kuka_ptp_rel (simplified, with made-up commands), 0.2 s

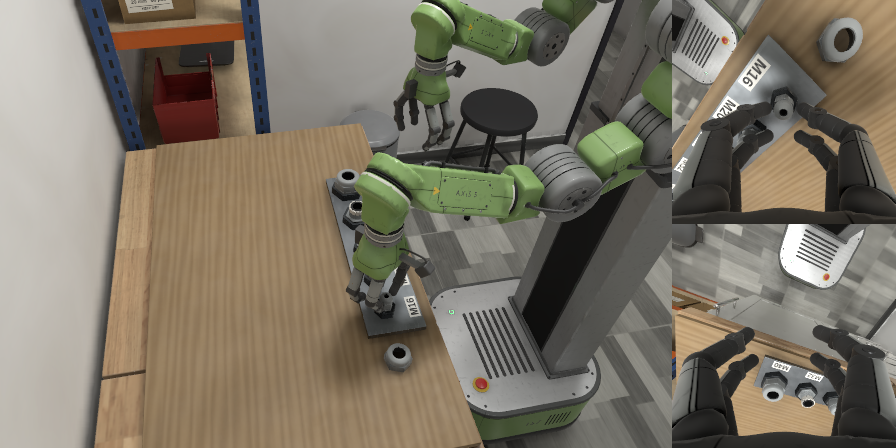R joints -20 -53 91 80 107 163 13, 349 -101 133, 0 0 -100, -39 92 0, 65, tips 18 -40 147, 18 40 147, -18 40 147, -18 -40 147. L joints 6 -4 57 57 56 -143 -89, 523 242 64, 0 0 -100, 75 66 0, 27, tips 19 21 146, 18 -22 146, -18 -20 146, -18 20 146. Torso joints 769. Base. Camera 709 789 832, -14 -68 -72, -98 19 1

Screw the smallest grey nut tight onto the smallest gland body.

R: GRIP(64.5)
L: PTP_REL {A1 0.71, A2 -0.29, A3 3.73, A4 -5.34, A5 -2.27, A6 3.14, A7 21.15}
L: GRIP(27.3)
L: SET_middle({middle_x 0.0, middle_y -1.9, middle_z 0.7})
